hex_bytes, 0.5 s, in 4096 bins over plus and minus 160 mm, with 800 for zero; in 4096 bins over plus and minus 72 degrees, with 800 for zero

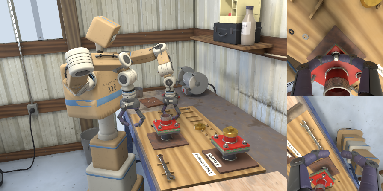R -87 498 1054, 0 100 1, -95 0 31, 24, tips 0 -21 130, 0 20 130. L 124 619 1385, 0 100 0, 84 0 -55, 13, tips 0 17 131, 0 -12 131. Base. Camera 740, -2 32 95, 100 7 0

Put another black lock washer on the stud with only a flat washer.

800800800800800800CE38008008008008008008067FE805800800800BA88008C182380070D82C800800800
